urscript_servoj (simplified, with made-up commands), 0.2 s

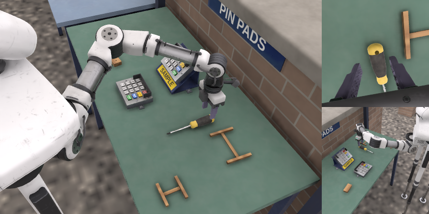R joints -32 108 99 93 -108 -79 -38, 767 -134 66, 1 -1 -100, -35 -94 1, 50. Torso joints 631. Base. Camera 99 -559 913, 47 49 -73, 73 -69 1
servoj([-0.5633, 1.8933, 1.7300, 1.6318, -1.8896, -1.3861, -0.6606])
rq_move(138)
set_torso([0.631])
set_base([0.000, 0.000, 0.0000])

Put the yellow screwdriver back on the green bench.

servoj([-0.5723, 1.9062, 1.6245, 1.6003, -1.9080, -1.4975, -0.6549])
set_base([0.000, 0.000, -0.0001])
